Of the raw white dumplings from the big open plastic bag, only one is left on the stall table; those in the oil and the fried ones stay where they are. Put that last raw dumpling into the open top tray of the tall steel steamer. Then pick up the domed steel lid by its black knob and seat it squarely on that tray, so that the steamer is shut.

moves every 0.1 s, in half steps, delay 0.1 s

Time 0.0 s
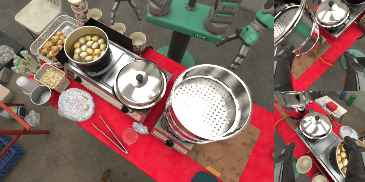C570 R481680415508572431405484472126t500425646i512574647m488574647e506609515 L598680359449581470483524595126t500575645i512426647m488426647e658608437

hold
R496502489500504500500t500506500i500494500m500494500
R489504472500508498500t500512500i500489500m500489500
R479506451502516498500t500511500i500489500m500489500
R471506432502522498500t500509499i500490499m500490499
R464508417501528496500t500507500i500489500m500489500
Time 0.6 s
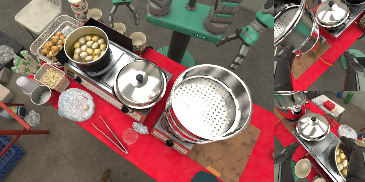C570 R476681403501573431402486484104t500439646i512559647m488559647e505608505 L598680359449581470483524595126t500575645i512426647m488426647e658608437

R460508406501532496500t500506500i500489500m500489500
R455514403501532496500t500506500i500488500m500488500
R453518401501534496500t500506500i500489500m500489500
R451522403500534498500t500507500i500489500m500489500
R452530405500534498500t500508500i500489500m500489500
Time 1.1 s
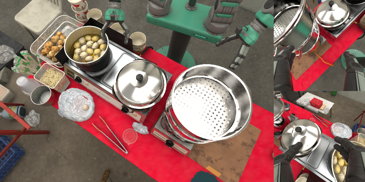C570 R465685381488575435401491509080t500447646i512544647m488544647e506608474 L598680359449581470483524595126t500575645i512426647m488426647e657608437

R450536410499534496500t500509500i500495500m500495500
R449542412499536496500t500509500i500495500m500495500
R448552418500536498500t500509500
R446556421500534498500t500499500i500499500m500499500
R446564427499534496500t500505499i500493499m500493499
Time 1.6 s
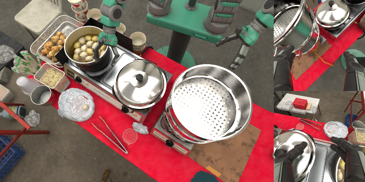C570 R451697359472577443408495538061t500459646i512537647m488537647e507619444 L598680359449581470483524595126t500575645i512426647m488426647e657608437

R445568433499534496500t500503500i500499500m500499500
R444576439499532496500t500505500
R445578445499532496500
R446588453499534496500
R449588459499532496500
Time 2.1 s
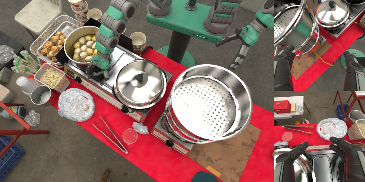C570 R436717344460580455423497563056t500462646i512535647m488535647e502640421 L598680359449581470483524595126t500575645i512426647m488426647e657608437

R451592465499530496500
R454588470499530496500
R459584475499528496500
R461576477497524496500
R464566480497522496500
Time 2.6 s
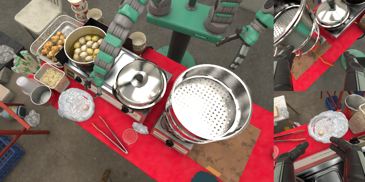C570 R425739337453582468442499581056t500463646i512536647m488536647e487662412 L598680359449581470483524595126t500575645i512426647m488426647e658608437

R468556484499518496500
R473544489500514498500
R480534492500512500500
R488522492498508500500
R493510497
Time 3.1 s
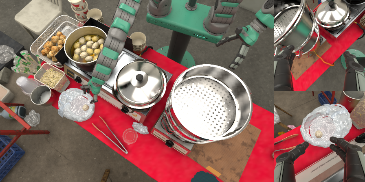C570 R419750333451583474453500588056t500463646i512536647m488536647e478673407 L598680359449581470483524595126t500575645i512426647m488426647e658608437

hold
R498500500500500500500
hold
R500500500
R496508499
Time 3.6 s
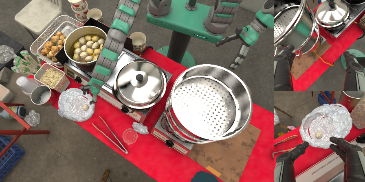C570 R419750334451583474453500588056t500463646i512536647m488536647e478673407 L598680359449581470483524595126t500575645i512426647m488426647e658608437

R486522492
R475540486
R466556484
R464560480
R466562480
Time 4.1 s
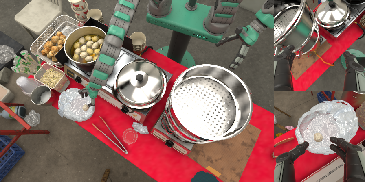C570 R412761330451583474453500588056t500463646i512536647m488536647e470684404 L598680359449581470483524595126t500575645i512426647m488426647e658608437

R472560483e470566489
R483556485
R488542488
R492536491
R495524495
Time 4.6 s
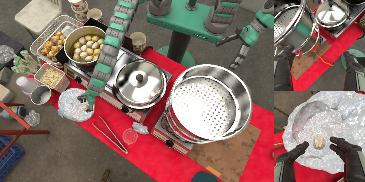C570 R407774327451583474453500588056t500463646i512536647m488536647e464698401 L598680359449581470483524595126t500575645i512426647m488426647e658608437

hold
R500502500
hold
hold
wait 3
R498506498t500502500i500498500m500498500
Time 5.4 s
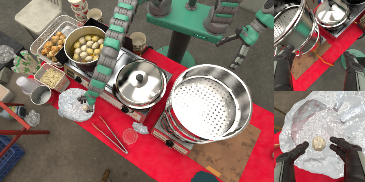C570 R407775326451583474453500588056t500463646i512536647m488536647e464699401 L598680359449581470483524595126t500575645i512426647m488426647e658608437

R495510495t500507500i500492500m500492500
R495512495t500512500i500488500m500488500
R497508496t500512500i500488500m500488500
R498504498t500504499i500497499m500497499
Rt500507498i500494499m500494499
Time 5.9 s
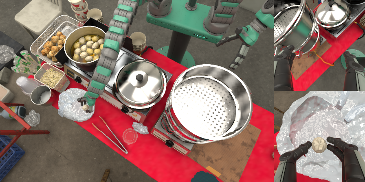C570 R406777325451583474453500588034t500474646i512524647m488525647e463702400 L598680359449581470483524595126t500575645i512426647m488426647e658608437

Rt500510497i500492498m500491498
hold
hold
Rt500507498
Rt500507498i500495499
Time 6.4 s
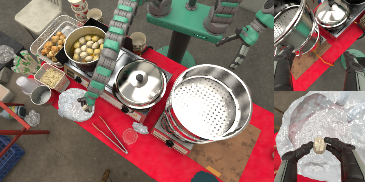C570 R406777325451583474453500588026t500478644i512520646m488522646e463702400 L598680359449581470483524595126t500575645i512426647m488426647e658608437

R500498500
R498486500i500496499
R494470499t500506499
R492452500t500505499i500497499m500495499
R493440497t500504499i500498499
R498426500t500503499i500498500m500496499e500464508
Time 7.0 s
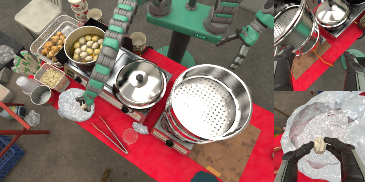C570 R405768325451583474453500588025t500479645i512519646m488522646e463697401 L598680359449581470483524595126t500575645i512426647m488426647e658608437

R505420503t500502500i500499500
R514424510m500497500
R522428510t500502500i500499500
R527440511
R526448509t500502499m500497499
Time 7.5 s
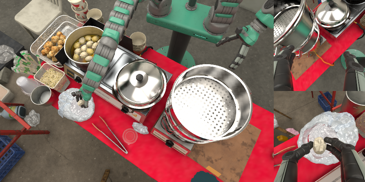C570 R408751327450583473453500588028t500477646i512520646m488522647e467683404 L598680359449581470483524595126t500575645i512426647m488426647e658608437

R515470505i500499500
R506490501
Rt500502500
hold
Rt500503499
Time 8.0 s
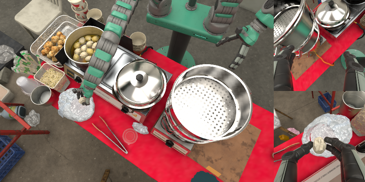C570 R411746328451583473453500588029t500476646i512521647m488522647e468680405 L598680359449581470483524595126t500575645i512426647m488426647e658608437

R502496500t500503499
R518476499500494500500
R540454495498488500500m500498500e519468517
R555432492498484500500e529458523
R563422490498482500500e531456523
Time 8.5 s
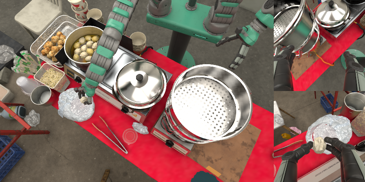C570 R420735326452582468445501584029t500476646i512521647m488523647e472674408 L598680359449581470483524595126t500575645i512426647m488426647e658608437

R569420489498480500500e529458523
R568418491498480500500i500499500e525462524
R568416491498480500500e518468521
R569416489498478500500t500502500
R569418489500478498500
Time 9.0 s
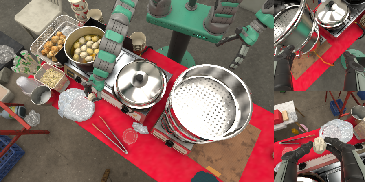C570 R436715324457581460432501574029t500476646i512521647m488523647e479664414 L598680359449581470483524595126t500575645i512426647m488426647e658608437

R569416487498478498500
R569416489498480500500
R569414489498480500500
R569418489500478500500
R569418487498478500500
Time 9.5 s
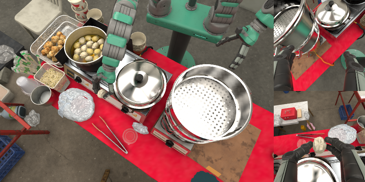C570 R455693320465580451419501559030t500476646i512521647m488523647e484657415 L598680359449581470483524595126t500575645i512426647m488426647e658608437

R571420487498480498500
R577424488498480498500
R581426487498480500500
R583432488498480500500
R585436488498480500500
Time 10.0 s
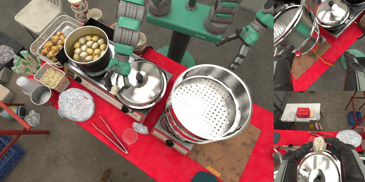C570 R475673317475579444410502544030t500476646i512521647m488523647e491647412 L598680359449581470483524595126t500575645i512426647m488426647e658608437

R589440485498478500500
R593446487498478502500
R597452486498480502500
R601458487498480500500
R601462487498480500500
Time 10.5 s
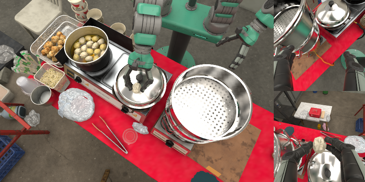C570 R500660313485578439403502526030t500476646i512521647m488523647e505637410 L598680359449581470483524595126t500575645i512426647m488426647e657608437

R603470485496480501500
R603476485496480501500
R605484486498480502500
R608488488498480502500
R608492488496480501500
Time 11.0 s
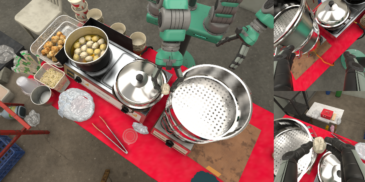C570 R528654309496576435400501507030t500476646i512521647m488523647e521632408 L598680359449581470483524595126t500575645i512426647m488426647e657608437

R607498486496480501500e552508482
R605502486498480500500e554510482
R601504487498480500500e554510482
R590506489498482500500e548510485
R580506491498484500500e544510488
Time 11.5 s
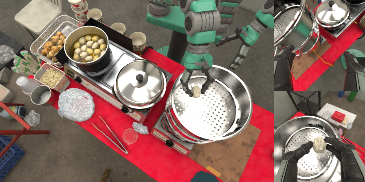C570 R557655305508575434401501488030t500476646i512521647m488523647e535634403 L598680359449581470483524595126t500575645i512426647m488426647e657608437

R566506492498488500500e539508489
R557506491498490500500e535508489
R546504493498492500500e529508491
R532502496498494500500
R516500497
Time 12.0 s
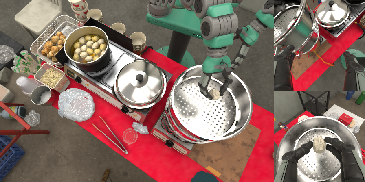C570 R569656303513574434402500481030t500476646i512521647m488523647e543636401 L598680359449581470483524595126t500575645i512426647m488426647e658608437

hold
hold
hold
R502516498
R501538494
R499560492e472546491
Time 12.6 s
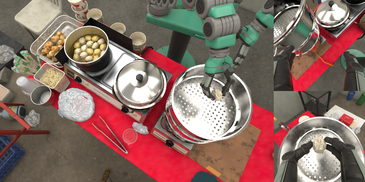C570 R569658303513574434402500481030t500476646i512521647m488523647e542638400 L598680359449581470483524595126t500575645i512426647m488426647e658608437

R500572492e471562487
R500582492
R502586489
R500580490
R502570489
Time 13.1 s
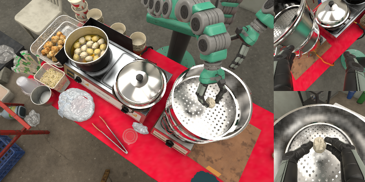C570 R570680300513574434402500481030t500476646i512521647m488523647e537654398 L598680359449581470483524595126t500575645i512426647m488426647e658608437

R500556492
R501548494
R499536496
R504526497
R500514498
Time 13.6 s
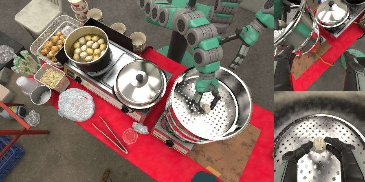C570 R570691298513574434402500481030t500476646i512521647m488523647e535661398 L598680359449581470483524595126t500575645i512426647m488426647e658608437

hold
hold
hold
hold
Re503484506
Re506472511
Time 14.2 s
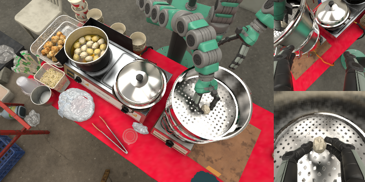C570 R570692298513574434402500480030t500476646i512521647m488523647e535661398 L598680359449581470483524595126t500575645i512426647m488426647e658608437

R500500500e509468515
Re511472514
Re513472514
Re515472514
R500500500e517474513
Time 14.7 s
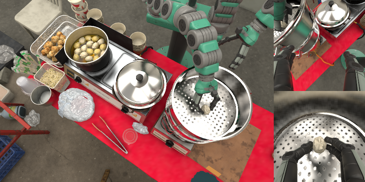C570 R570692298513574434402500480029t500476646i512521647m488523647e538653402 L598680359449581470483524595126t500575645i512426647m488426647e658608437

Re519474513
Re521474512
Re520476510
Re520478510
Re520478508
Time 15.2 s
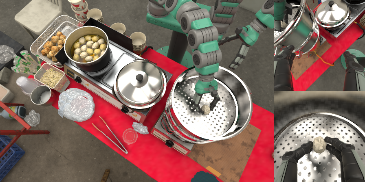C570 R570692298514574434402500480029t500476646i512521647m488522647e543647404 L598680359449581470483524595126t500575645i512426647m488426647e658608437

Re520478508
R500498500e520480506
Re517482505
hold
Re515484505
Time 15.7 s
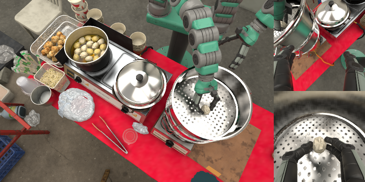C570 R570692298514574434402500480029t500476646i512521647m488523647e547643406 L598680359449581470483524595126t500575645i512426647m488426647e658608437

Rm500498499
R503500504t500499499i500503499m500502499
R500496502t500492500i500510500m500508500
R500494500t500488500i500514500m500512500
R500492500t500490500m500511500
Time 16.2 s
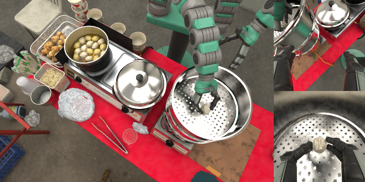C570 R570691298513574434402500480047t500467646i512531647m488531647e548641406 L598680359449581470483524595126t500575645i512426647m488426647e658608437

R501482504
R500468508
R496448513
R495432519
R494414523
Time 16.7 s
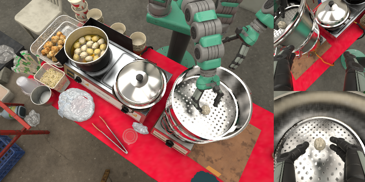C570 R570681301513574434402500480055t500463646i512535647m488536647e547636409 L598680359449581470483524595126t500575645i512426647m488426647e658608437

R491402528
R482400536
R470406544
R452430550500502502500
R445454553501504504500
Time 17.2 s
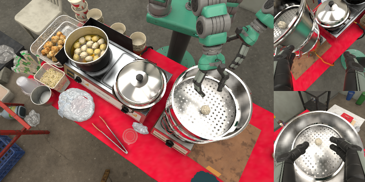C570 R562656312512574433402499481055t500463646i512536647m488536647e544622418 L598680359449581470483524595126t500575645i512426647m488426647e658608437

R437470557499506504500
R427488556499506504500
R422496561497506507500
R417504565497508507500
R413508567499508506500
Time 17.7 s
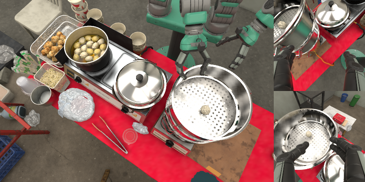C570 R544654327507572431401495486055t500463646i512536647m488536647e544610438 L598680359449581470483524595126t500575645i512426647m488426647e658608437

R413516569500508508500
R413528567500510508500
R417538565498510509500
R420552562498508509500
R427564556498508509500
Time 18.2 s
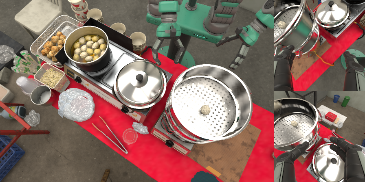C570 R523661344498569428401490492056t500463646i512536647m488536647e540606455 L598680359449581470483524595126t500575645i512426647m488426647e658608437

R432578551500510508500
R440586548500510508500
R447592545500510508500
R456596537497508507500
R459594532497508507500
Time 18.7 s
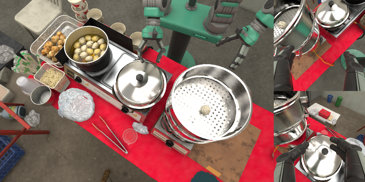C570 R508683356490566426401484499056t500463646i512536647m488536647e532610463 L598680359449581470483524595126t500575645i512426647m488426647e658608437

R467588529499508506500
R472578526499508506500
R475566519499506506500
R479554516499506504500
R484542513501504504500
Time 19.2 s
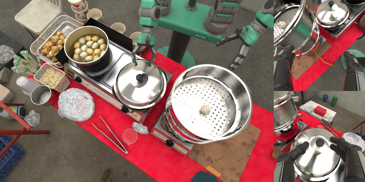C570 R501702363484565425402480505056t500463646i512536647m488536647e523617462 L598680359449581470483524595126t500575645i512426647m488426647e658608437

R489528508
R497518505500502502500
hold
hold
hold
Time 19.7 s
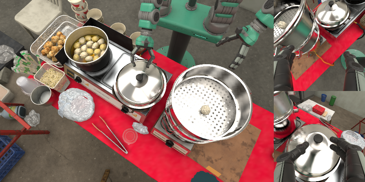C570 R499706364482564426402479506056t500463646i512536647m488536647e522619461 L598680359449581470483524595126t500575645i512426647m488426647e658608437

R498516488t500501500i500499500m500499500
R496534476t500504499i500497499m500497499
R494548467t500503500i500497500m500497500
R495552464t500503500i500498500m500498500
R496550466t500500501
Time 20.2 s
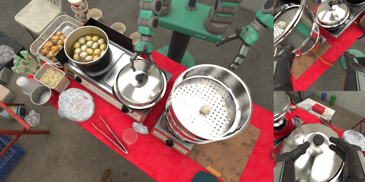C570 R498716356482565426402479506050t500467646i512533647m488533647e517624452 L598680359449581470483524595126t500575645i512426647m488426647e658608437

R494542471t500499500
R496530476t500499500
R497520484
R499512492
Rt500499500
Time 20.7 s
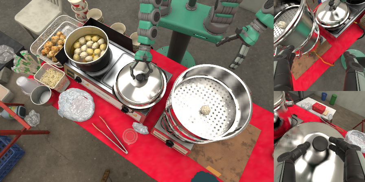C570 R497721352482564425402479506049t500467645i512533647m488533647e513629445 L598680359449581470483524595126t500575645i512426647m488426647e658608437

hold
hold
Rt500504501i500495500m500495500
hold
Ri500495500m500495500
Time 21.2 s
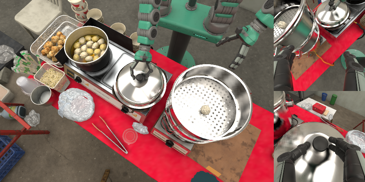C570 R497721352482564425402480506044t500469645i512530647m488530647e513629446 L598680359449581470483524595126t500575645i512426647m488426647e658608437

Rt500505500i500495500m500495500
Rt500505500i500495500m500495500
Rt500505500i500498500m500495500
Rt500505500i500500499m500495500
Rt500505500m500495500
